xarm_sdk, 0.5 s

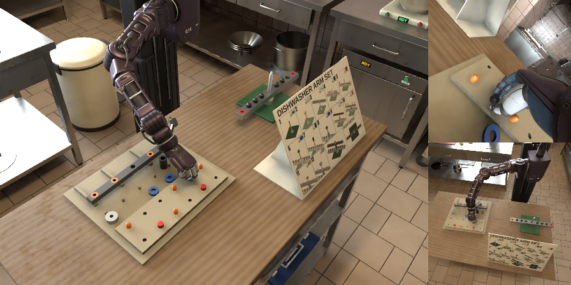R 472 -578 35, 3 0 -100, 100 -5 3, 17, tips 13 24 104, 20 54 105, 5 52 105, -8 34 56, -18 33 50. Base. Camera 938 -1228 913, -36 64 -68, 86 51 1
arm.set_servo_cartesian([472.5, -577.6, 34.7, 178.0, -0.1, 87.2])
arm.set_gripper_position(177)
arm.move_thumb(13.0, 23.8, 104.1)
arm.move_index(19.8, 54.3, 104.9)
arm.move_middle(5.0, 52.0, 105.3)
arm.move_ring(-8.3, 33.6, 55.8)
arm.move_little(-17.7, 32.6, 50.2)
base.move(0.0, 0.0, 0.0)

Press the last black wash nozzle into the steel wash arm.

arm.set_gripper_position(0)
arm.move_thumb(13.1, 29.8, 103.4)
arm.move_index(20.0, 50.7, 104.2)
arm.move_middle(5.1, 46.2, 104.0)
arm.move_ring(-8.3, 33.8, 54.9)
arm.move_little(-17.5, 32.6, 50.3)
base.move(0.0, -0.1, 0.0)
